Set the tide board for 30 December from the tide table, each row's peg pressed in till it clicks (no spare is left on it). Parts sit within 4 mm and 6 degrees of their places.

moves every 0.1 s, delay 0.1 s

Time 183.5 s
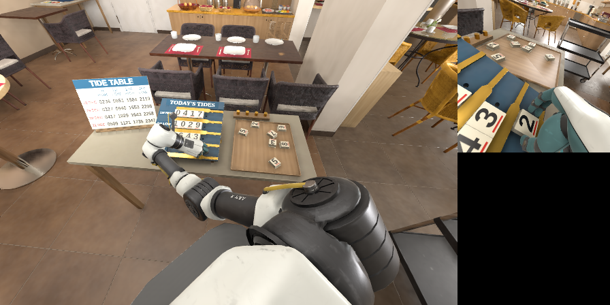C551 R463647375503593536599501489044t516517625i524576626m507577625r490542556l478542552e483608296 E460550

R517477501497484501500i499501500r500499506l501498504
R530483509496475501500l501499504
R539487515495467500500r500499505l501499504
R547491518495461498500r500499503
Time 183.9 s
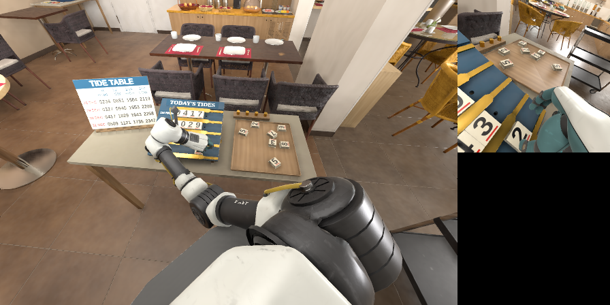C551 R470639376494594532599503510054t515512625i524581626m507581625r490541563l478539556e489614293 E460550

R548492520496458497500r500500502
R547494521497457496500t500501500r500500501l500500501
R544494520498458496500
R540496518499459495500
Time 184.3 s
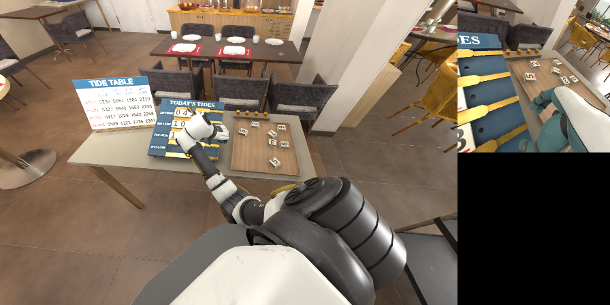C551 R488637384482596519579502562054t515512625i523581626m507581625r490540566l479539559e512623295 E460550

R537497516499461495500
R533499515499464495500
R531501513499467495500
R530504512499468495500
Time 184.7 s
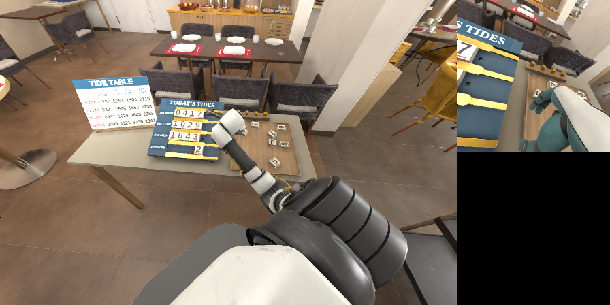C551 R503636391482598507534500594053t515513625i523581626m507581625r490540566l478539560e545620302 E460550

R531506512498467496500
R532507512498466496500
R532507512498467496500
R533507513499468496500
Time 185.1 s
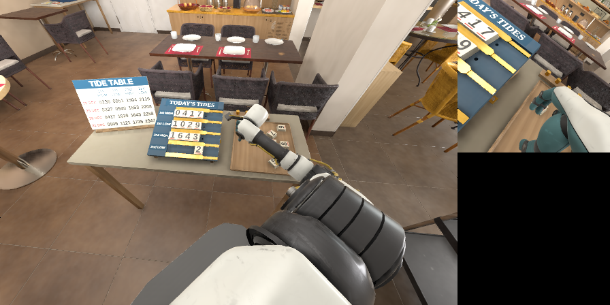C551 R516639395488599497488501599053t515513625i523581626m507581625r490540566l478539560e573603308 E460550

R532506514501471497500
R531506514502474497500
R530506514503476497500
R528506514503477497500
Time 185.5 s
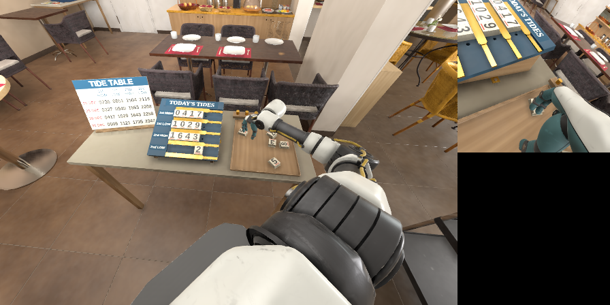C551 R529642401495600494449503586053t515513625i523581626m507581625r490540566l478539560e584586313 E460550

R527506513503478497500
R527507512502478498500
R526507511503478498500
R520508508503478499500
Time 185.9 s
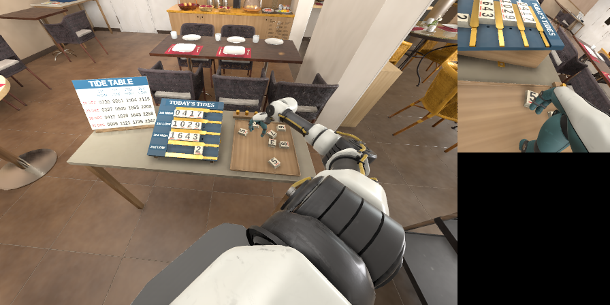C551 R541646407500600497425502566053t515513625i523581626m507581625r490540566l478539560e581584317 E460550

R513508504502481500500
R506506500501485500500
R502503498501490501500
R500500497501495500500
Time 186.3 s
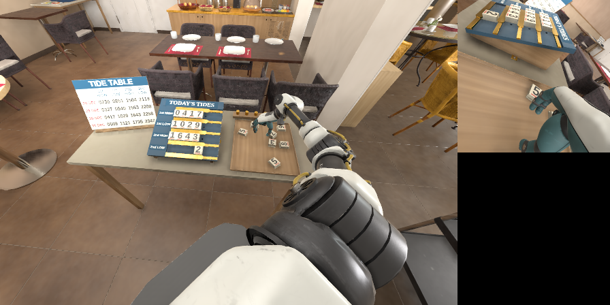C551 R547649409501600499411501545053t515513625i523581626m507581625r490540566l478539560e573587322 E460550

hold
hold
R500497499500500500500
hold
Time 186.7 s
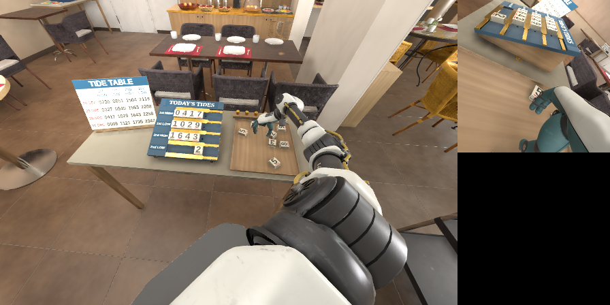C551 R547650409500600500409500540053t515513625i523581626m507581625r490540566l478539560e572588323 E460550

hold
hold
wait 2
R499498497
hold
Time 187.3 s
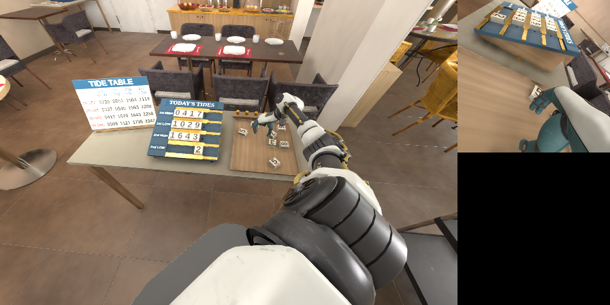C551 R547650409500600500409500540053t515513625i523581626m507581625r490540566l478539560e571587323 E460550

hold
hold
B500499501
B498494505
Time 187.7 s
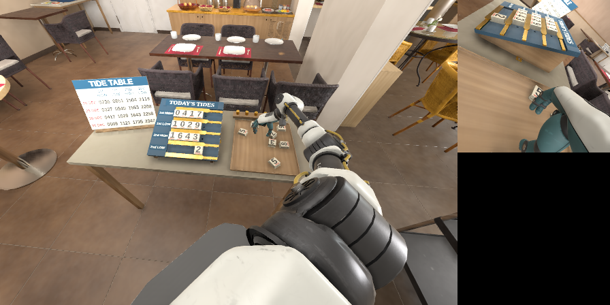C551 R547650409500600500409500540053t515513625i523581626m507581625r490540566l478539560e572587323 E460550

B496488510
B494481514
R502499499 B493476518
B491471523
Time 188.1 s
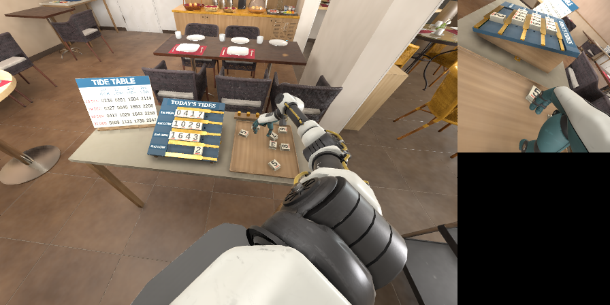C551 R548650409500600500409500540053t515513625i523581626m507581625r490540566l478539560e572588323 E460550

B490467526
B490464528
B489462529
B489463529
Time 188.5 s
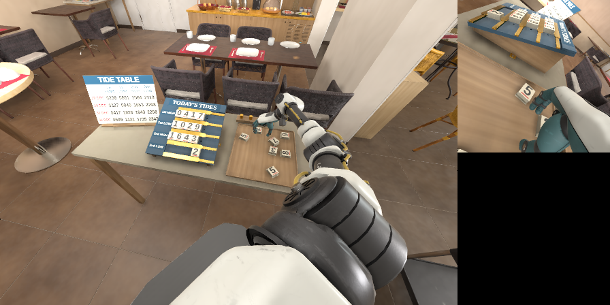C551 R547650409500600500409500540053t515513625i523581626m507581625r490540566l478539560e571587322 E460550

B489462530
B489463529
B490467526
B491470524
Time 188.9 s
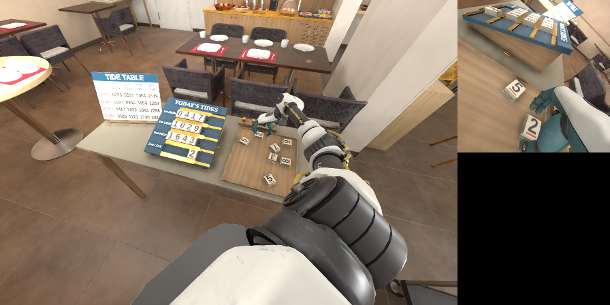C551 R547650409500600500409500540053t515513625i523581626m507581625r490540566l478539560e570587321 E460550

B492475520
B494480516
B496486511
B498493506
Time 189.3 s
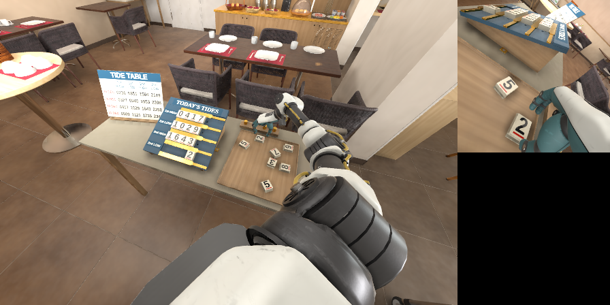C551 R546650409500600500409500540053t515513625i523581626m507581625r490540566l478539560e571587322 E460550

hold
hold
hold
hold
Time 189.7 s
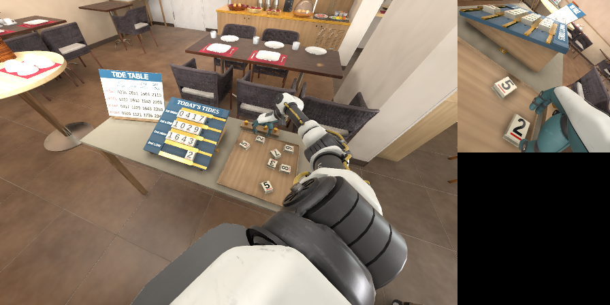C551 R547649409500600500408500540053t515513625i523581626m507581625r490540566l478539560e572587323 E460550

hold
hold
hold
hold
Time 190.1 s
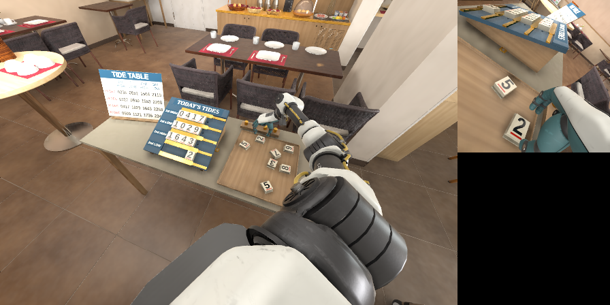C551 R547650409500600500409500540053t515513625i523581626m507581625r490540566l478539560e572587323 E460550

hold
R499501497
R500504496
R500510495
R500513495500501500500
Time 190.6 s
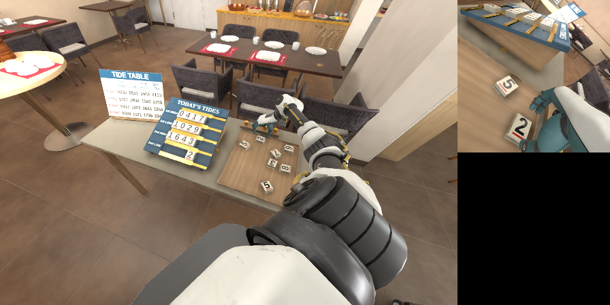C551 R547651408500600500408500540053t515513625i523581626m507581625r490540566l478539560e572588323 E460550

R500515495
R500514496
R499511497
R499506499
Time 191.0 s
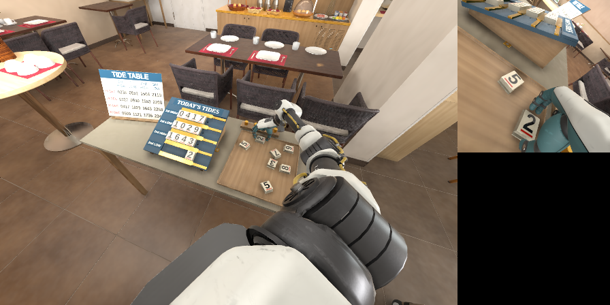C551 R547658407500600500409500541053t515513625i523581626m507581625r490540566l478539560e570590322 E460550

hold
R499499498
hold
hold
hold
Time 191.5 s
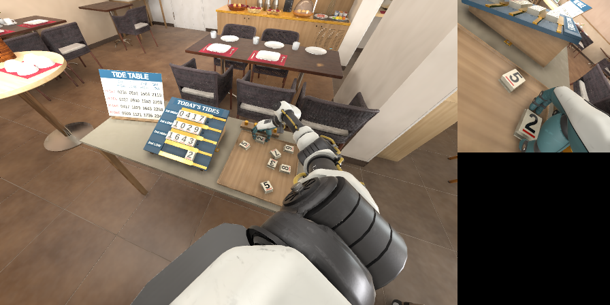C551 R547659407500600500409500541053t515513625i523581626m507581625r490540566l478539560e568591323 E460550

R501497498t500505500i500495500m500495500
hold
R501498497i500495500m500495500
R500498497t500504500i500494500m500495500
Rt500504500m500495500
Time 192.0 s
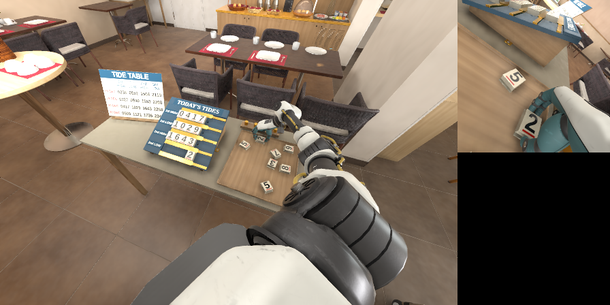C551 R547659407500600500409500541044t515517625i523576626m507576625r490540566l478539560e569591322 E460550

Rt500500499i500499500m500499500
Rt500505499i500498499m500499499
Rt501510498i500496499m500498499r500500497l501501498
R500494499t501513499i500494499m500496499
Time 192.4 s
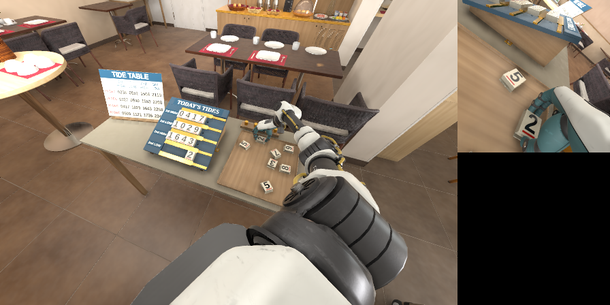C551 R547659407500600500409500541041t515518624i524574625m507574625r490540566l478539560e569591322 E460550

R499488499t501511498r500500497l501501497
R498479500501502500500t501511499i499493499m499494499r500500497l501500497
R495472501501504501500t501511498r500500497
R488465503502508501500r500500497l500500498
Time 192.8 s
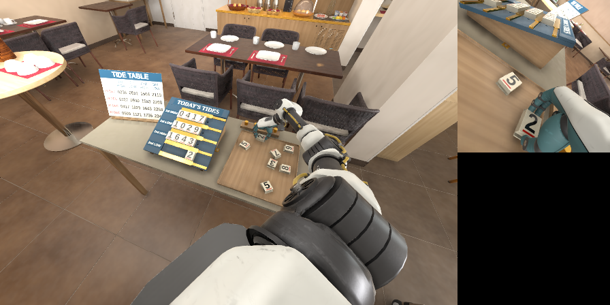C551 R547654408500600500410500543040t515519624i524574626m506574625r490540562l479540556e571590322 E460550

R478461505502512502500r500500497l500500498
R466460505502516503500
R457460506503520505500r500501497l500501498
R452461505504521506500
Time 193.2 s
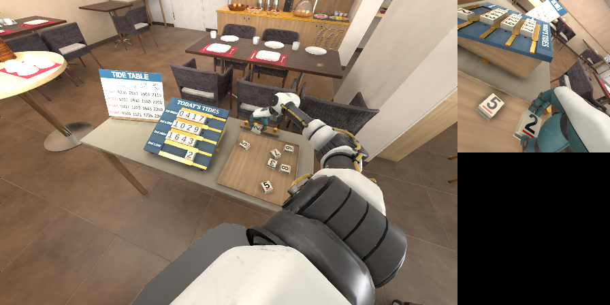C551 R537640410497600503419496558040t515519624i523573626m506574625r490540559l479540554e579584320 E460550

R451461504504521506500
R449461504505522505500r499501499l500501498
R450463504506523505500
R451468503507523505500
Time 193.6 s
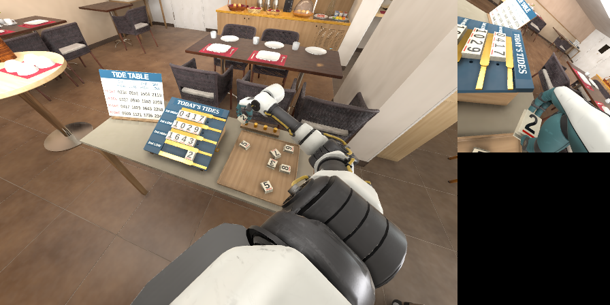C551 R517624413492599511440486579040t515519624i523573626m506574625r490541557l478541552e575589319 E460550

R452475502508524504500r500501499
R454484501507523503500
R455493499506522502500
R455501496506522502500
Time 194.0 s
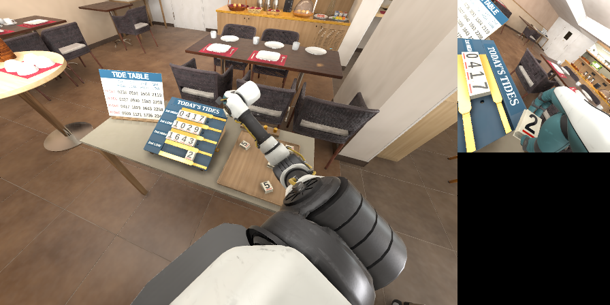C551 R498616415492597523469475592040t515519624i523573626m506574625r490542556l478542551e551607318 E460550

R453506494506522501500
R451509492506523500500
R449510490506523499500
R446511488506524498500
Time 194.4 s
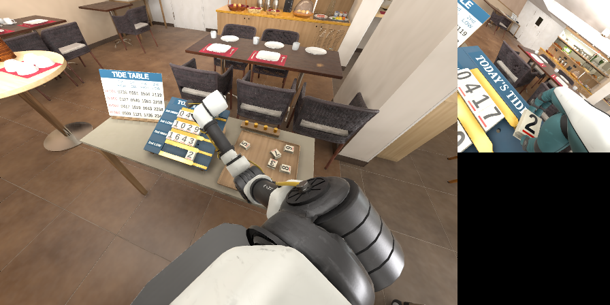C551 R480618413499595532500468595040t515519624i523573626m506574625r490542556l478542551e519615312 E460550

R446511488506522498500
R449510488506519498500
R457508489506514498500
R471506491505510498500
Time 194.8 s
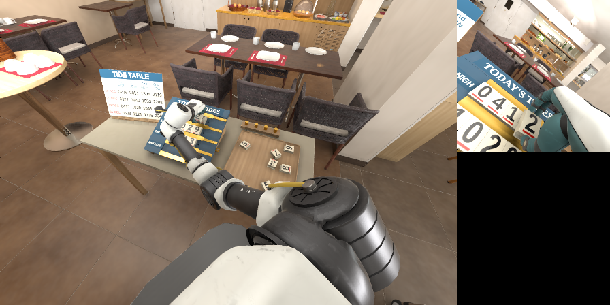C551 R459623409511592538526460588040t515519624i523573626m506574625r490542556l478542551e493610305 E460550

R483504494504506499500
R493501497
Rt500512498m501495498r500501500
hold
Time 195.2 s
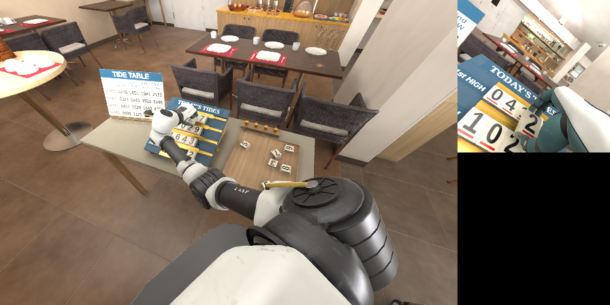C551 R453625408515590541531456584040t515519624i523573626m506574625r490542556l478542551e486606304 E460550

hold
hold
hold
R501499499
hold
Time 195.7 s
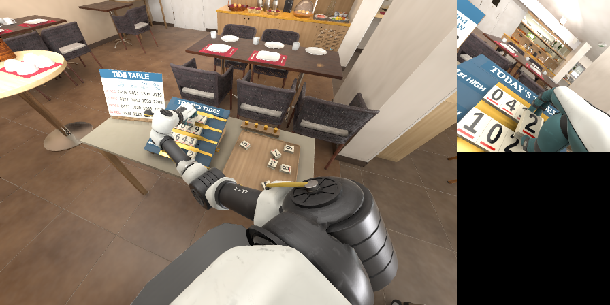C551 R453625408515590541531456584039t515519624i524573626m507574625r490543556l478542551e486606304 E460550

hold
hold
hold
B492502500
B479506499
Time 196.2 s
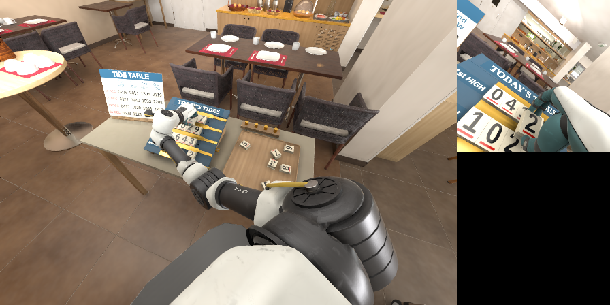C551 R453625408515590541531456584039t515519624i524573626m507574625r490543556l478542551e486606304 E460550

B465510499
R502493493501500500500 B453514498
R502494494 B446516498
B445516498
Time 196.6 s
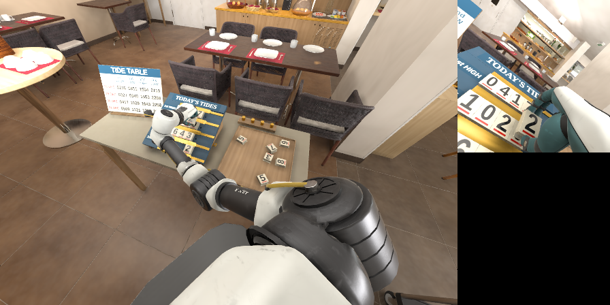C552 R453625406515590541531456584039t515519624i524573626m507574625r490543556l478542551e487607301 E460550

B449514499
B456512499
B468509499
B483505499
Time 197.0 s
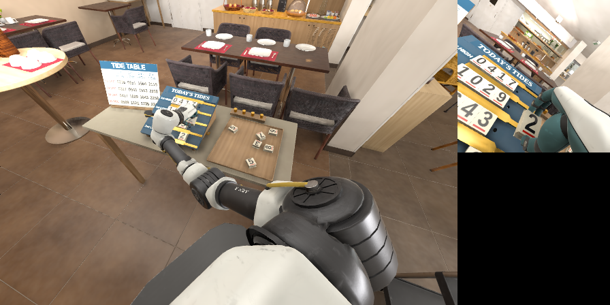C551 R453625408515590541531456584039t515519624i524573626m507574625r490543556l478542551e486606306 E460550

Rt502512498m499494499
hold
hold
hold
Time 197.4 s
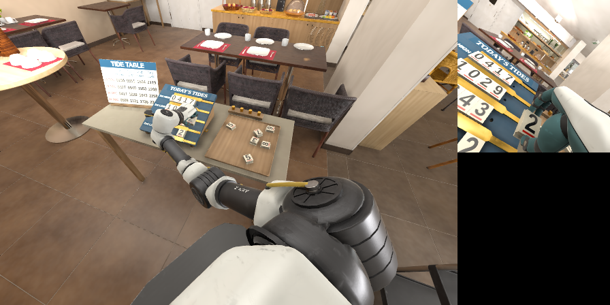C551 R453625408515590541531456584039t515519624i524573626m506574625r490543556l478542551e486605305 E460550

hold
hold
hold
hold
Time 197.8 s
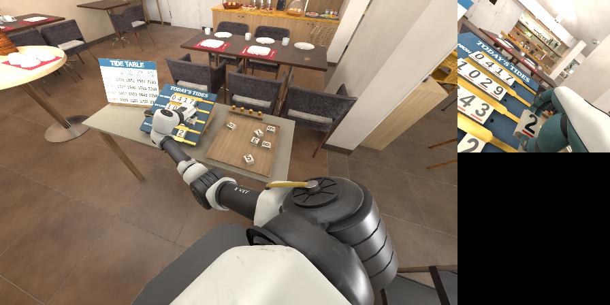C551 R453625408515590541531456584039t516519624i524573626m506573625r490543556l478542551e486606304 E460550

hold
hold
hold
R499502496
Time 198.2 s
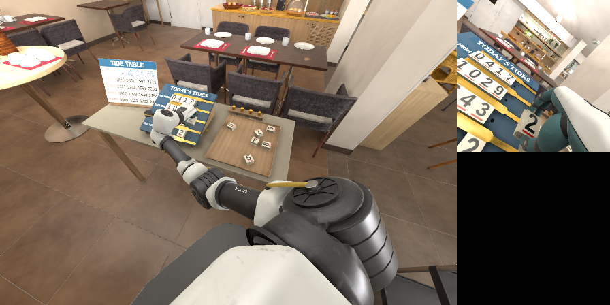C551 R453625408515590541531456584039t516519624i524573626m506573625r490543556l478542551e486606304 E460550

R497507494
R495515490
R494521487
R493527485500499500500
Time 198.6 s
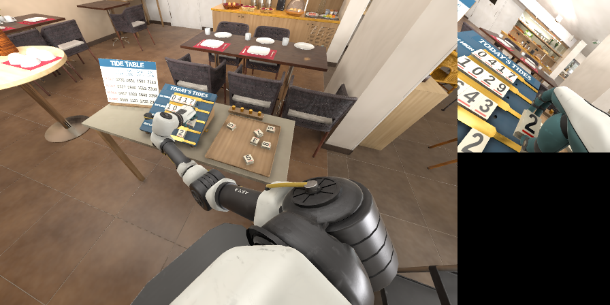C551 R452628406515590541531456584039t516519624i524573626m506573625r490543556l478542551e486607303 E460550

R493528486
R494527489
R496524493
R499518498t500512498
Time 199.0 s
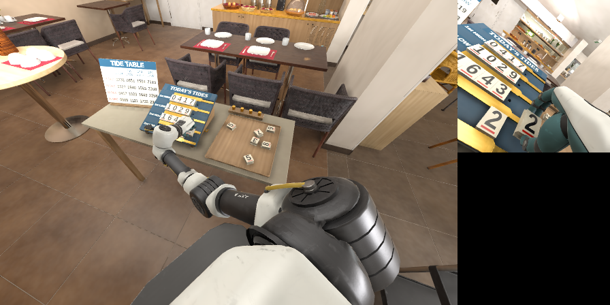C551 R449640401515590541530456585039t516519624i524573626m506573625r490543556l478542551e486609299 E460550

R501513501
R501508502
R501504501
R500502499
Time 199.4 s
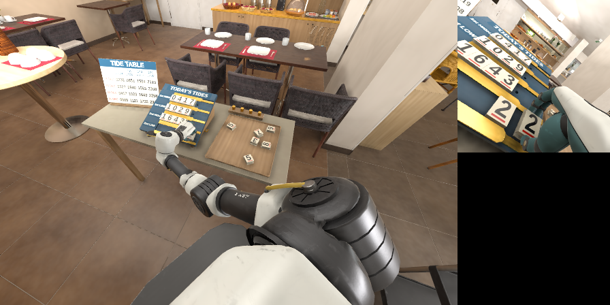C551 R449647401515590541530456585039t515519624i524573626m506573625r490543556l478542551e487609300 E460550

R499502498
R498501498498500501500
R498500498496500502500
R498500501493500503500
